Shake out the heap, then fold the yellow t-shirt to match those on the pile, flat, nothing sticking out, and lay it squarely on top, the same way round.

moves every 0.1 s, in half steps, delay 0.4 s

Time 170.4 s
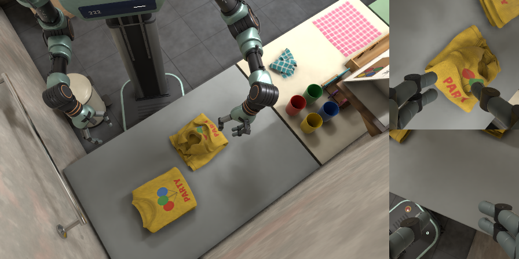C571 R416769341540588476449500414059t500461645i512538647m488538647e376730431 L537759339462591481407464510041t500529646i512472646m488472647e549718428

L466512495494526489500
L466512495496526489500
L466512495496526489500
L464512496494526489500
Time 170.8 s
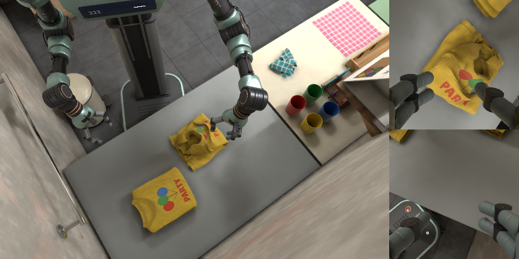C571 R416769340540588476449500414059t500461645i512538647m488538647e376730431 L530762338466593484409471529049t500534646i512467646m488468647e541722425

L464514496494528489500
L464514496494528489500
L466512495493526491500
L466512495493526491500
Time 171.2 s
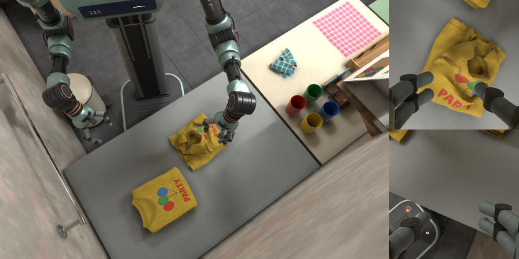C571 R416769341540588476449500414059t500461645i512538647m488538647e376730431 L523765336470595487414479547050t500534646i512467646m488467647e531726421

L466512495496526489500
L466512495496526489500
L466512495494526489500
L466514497494526489500
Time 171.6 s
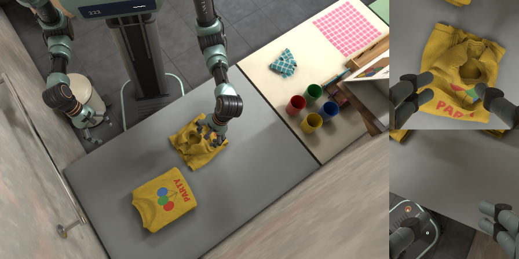C571 R416769341540588476449500414059t500461645i512538647m488538647e376730431 L516768335475596488424488564050t500534646i512467646m488467647e521729419

L468512497494526489500
L480506499497516493500
L492502501
hold
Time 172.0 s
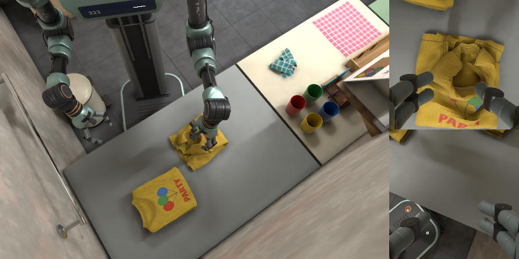C571 R416769340540588476449500414059t500461645i512538647m488538647e376730431 L510771334480597489437496577050t500534646i512467646m488467647e510730417

L500498500
L500498500500502500500t500496500i500504500m500504500
L501506494500514498500t500489500i500511500m500511500
L502514488501526496500t500496499i500503500m500503500
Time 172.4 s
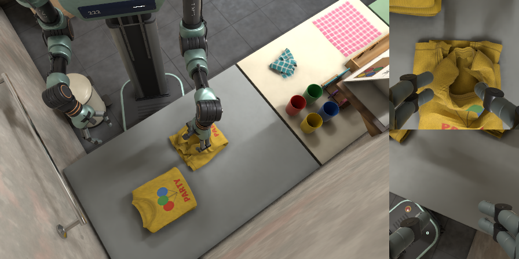C571 R416769341540588476449500414059t500461645i512538647m488538647e376730431 L506772333483598489444500583050t500534646i512467646m488467647e503731417

L503518484501534494500t500497500i500502500m500502500
L505516485501534494500t500499500i500501500m500501500
L504516486501534494500t500494499i500505499m500505499
L502516488501534494500t500497500i500503500m500503500
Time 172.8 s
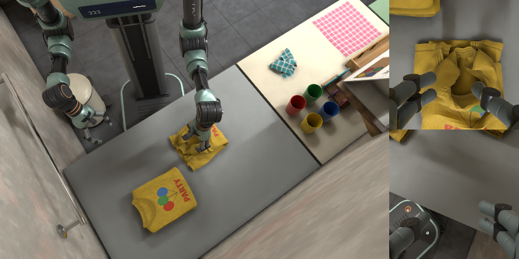C571 R416769341540588476449500414059t500461645i512538647m488538647e376730431 L506773332483598490449500586038t500528646i512473647m488473647e503730416

L502518490501534494500t500498500
L501516492501534494500t500495498i500504499m500504499
L501516496501534494500t500499500i500501500m500501500
L500516498501532494500t500496499i500504499m500504499
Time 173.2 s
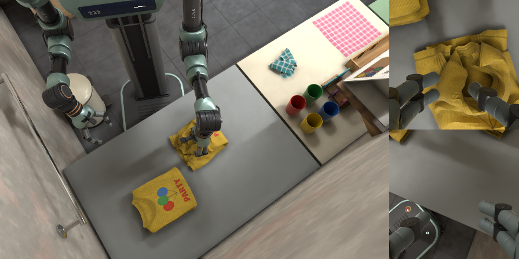C571 R416769340540588476449500414059t500461645i512538647m488538647e376730431 L507777329485599495472501596032t500524645i512475646m488476646e503729410

L500516500501520496500t500501501i500500501m500500501
L500518502t500496499i500503499m500503499
L500516502t500502501i500500501m500499501
L500518502
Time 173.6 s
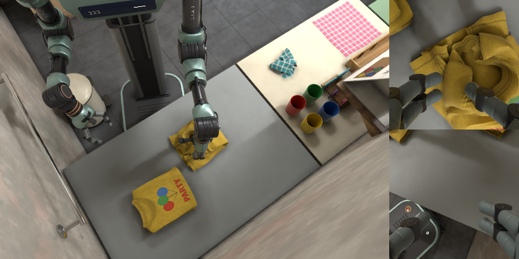C571 R416769340540588476449500414059t500461645i512538647m488538647e376730431 L507781327488599499496500600027t500522644i512477646m488478646e502728407

L502516502i500499501
L502516502
L500516502
L500516500t500496500i500505500m500505500
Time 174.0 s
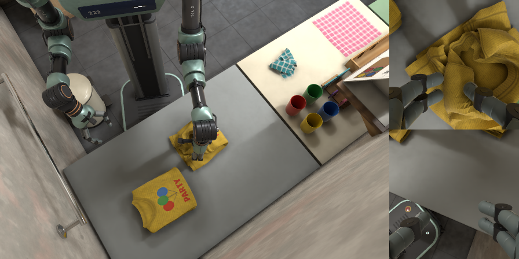C571 R416769341540588476449500414059t500461645i512538647m488538647e376730431 L507785327490599500502500600025t500521645i512479646m488479646e502727406

L500510500m500506500
L501502496t500495500i500505500
L499498494t500495500i500505500m500506500
L499496494t500495500i500505500m500506500
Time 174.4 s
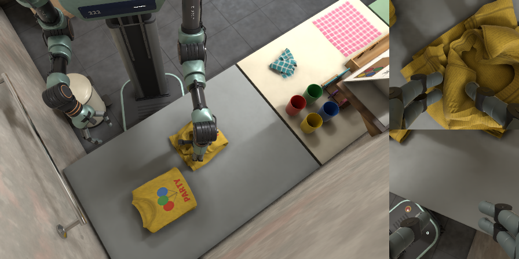C571 R416769341540588476449500414059t500461645i512538647m488538647e376730431 L507789327490599500502500600027t500522645i512478647m488478647e502727406

L499496494t500495500i500506500m500506500
L499498494t500495500i500506500m500506500
L499498494t500495500i500506500m500506500
L501498496t500495500i500506500m500506500
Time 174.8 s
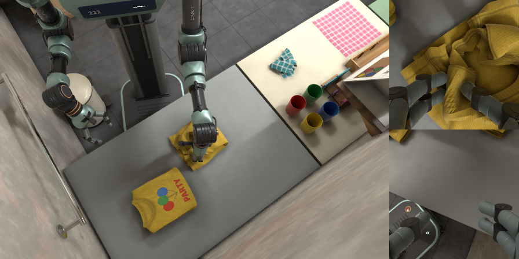C571 R416769341540588476449500414059t500461645i512538647m488538647e376730431 L507790326490599500502500600015t500516645i512484647m488485647e502727405

L500498498t500495500i500506499m500507499
Lt500494500i500507499m500508499
Lt500498499i500507499m500508499
Li500508499
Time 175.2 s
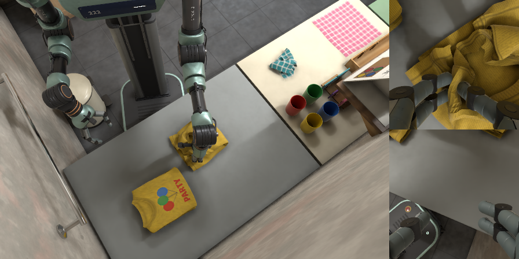C571 R416769340540588476449500414059t500461645i512538647m488538647e376730431 L507789324490599500502500600004t500512646i512490647m488491648e502726403

Lt500492497i500506497m500507497
Lt500487495i500507496m500509495
Lt500483493i500510494m500511494
Lt500483493m500512494
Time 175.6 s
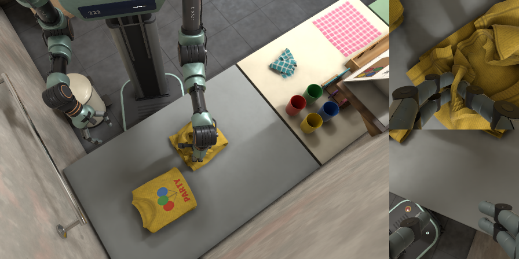C571 R416769341540588476449500414059t500461645i512538647m488538647e376730431 L507790324490599500502500600002t500512647i512493648m488493649e502726403

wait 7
L500490498500492502500
L499482494499484504500
L500478490499480506500
L500480490499478506500
L500484490499478506500
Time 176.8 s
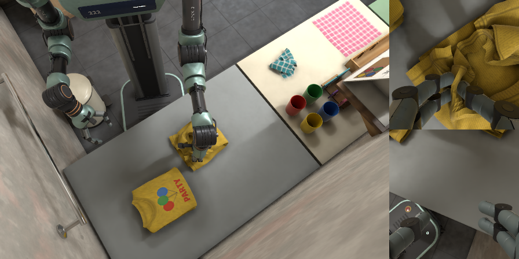C571 R416769341540588476449500414059t500461645i512538647m488538647e376730431 L507789324489599500502500600001t500511647i512493648m488493648e502726403

L500488490499478504500
L500494488499478504500
L500496488497478504500
L502498486497478506500
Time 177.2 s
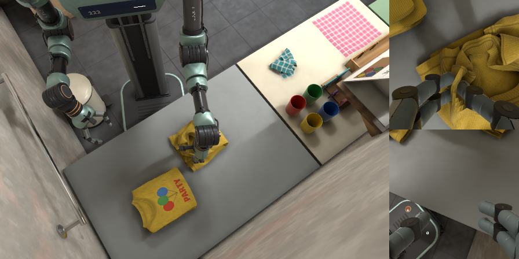C571 R416769340540588476449500414059t500461645i512538647m488538647e376730431 L507786322486599498487500599001t500511647i512493648m488493648e504726402

L502500486497476506500
L503500484497476504500
L503500484497476504500
L502498486497476506500
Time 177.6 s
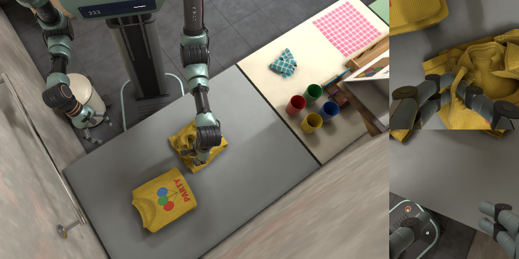C571 R416769340540588476449500414059t500461645i512538647m488538647e376730431 L507785319483598495472500596001t500511647i512493648m488493648e505725401

L502500488497476506500
L502500490497476504500
L501502494497478504500
L502504498500484502500
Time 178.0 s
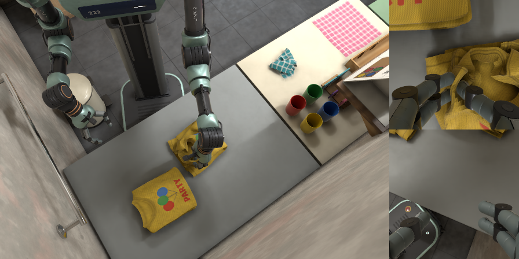C571 R416769341540588476449500414059t500461645i512538647m488538647e376730431 L508785315481598490456500590000t500511647i512493648m488493648e506725400

L502508498500488502500
L502512498500490500500
L500514500500490500500
L500508502
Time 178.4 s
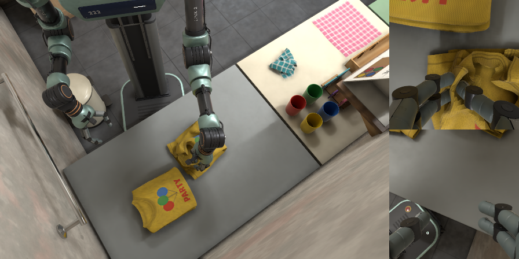C571 R416769341540588476449500414059t500461645i512538647m488538647e376730431 L508786313480597486442500581000t500510647i512493648m488493648e507725400

hold
hold
hold
L500498502493500507500
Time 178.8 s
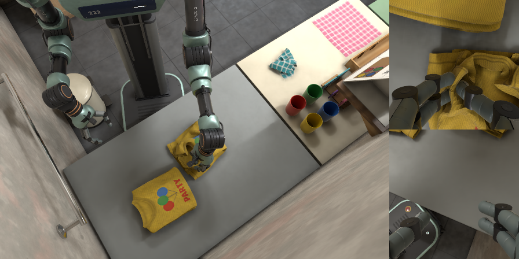C571 R416769341540588476449500414059t500461645i512538647m488538647e376730431 L508788312481597485436500577000t500510647i512493648m488493648e507725400

L502498502485502516500
L503498505483502519500
L503498505483502519500
L504498503485502520500
L502498502484502522500
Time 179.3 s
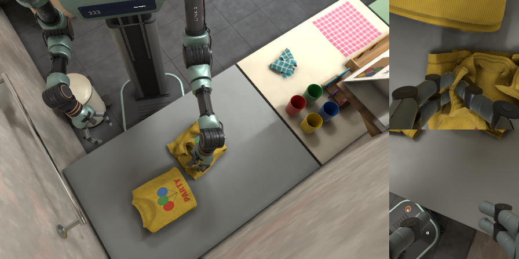C571 R416769340540588476449500414059t500461645i512538647m488538647e376730431 L508788313479596483436500577000t500510647i512493648m488493648e507725401

L502496502482502521500
L501498504483502518500
L501498504490502513500
hold
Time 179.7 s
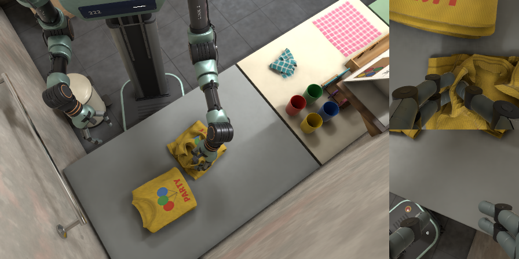C571 R416769341540588476449500414059t500461645i512538647m488538647e376730431 L508788313466590473437500578000t500510647i512493648m488494648e513727406

hold
hold
hold
hold
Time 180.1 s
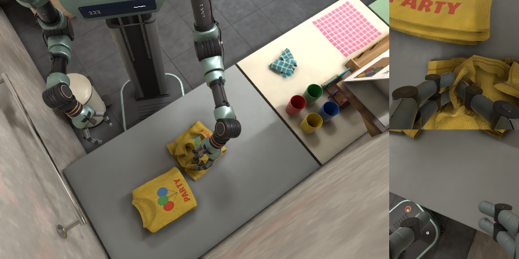C571 R416769341540588476449500414059t500461645i512538647m488538647e376730431 L509788313455582465438500579000t500510647i512493648m488494648e518727410

L498498502
hold
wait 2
L496498499
L488498496 B499502502
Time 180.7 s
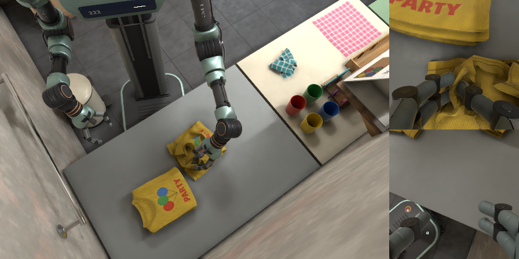C571 R416769341540588476449500414059t500461645i512538647m488538647e376730431 L508788313454582465439500579000t500510647i512493648m488494648e518727410

L481498491500502500500 B499505504
L474498488500504500500 B498508507
L468498485500504500500 B497510509
L462500483500504500500 B496511511
L455498480498504500500 B496513512
